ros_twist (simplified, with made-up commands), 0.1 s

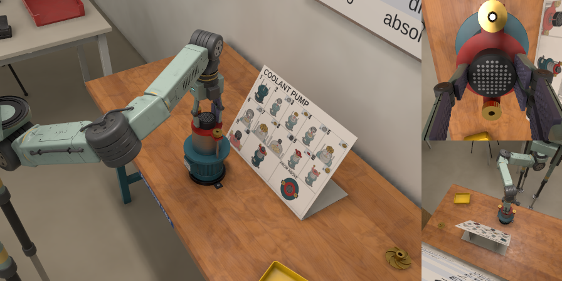R 752 -39 982, 0 0 -100, 99 14 0, 54. Base. Camera 390 -959 1809, 28 68 -68, 93 -38 0

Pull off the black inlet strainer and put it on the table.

twist: {linear: {x: 0.001, y: 0.000, z: 0.040}, angular: {x: 0.00, y: 0.00, z: 0.00}}
gripper: {position: 0.044}
cmd_vel: {linear: {x: 0.000, y: 0.000}, angular: {z: 0.00}}
